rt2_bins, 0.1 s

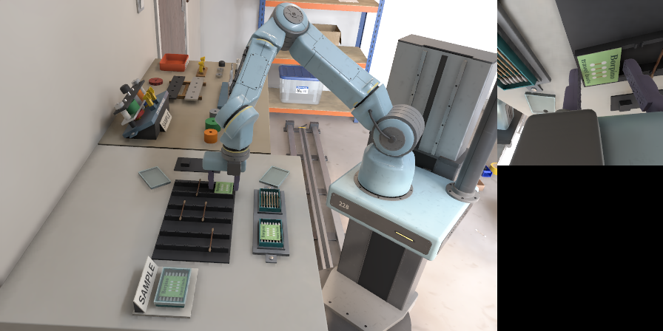R 437 -242 30, 0 -1 -100, 64 -77 1, 52. Camera 1060 328 639, -64 -54 -54, -67 74 5

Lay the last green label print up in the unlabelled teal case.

0 128 128 128 128 128 128 100
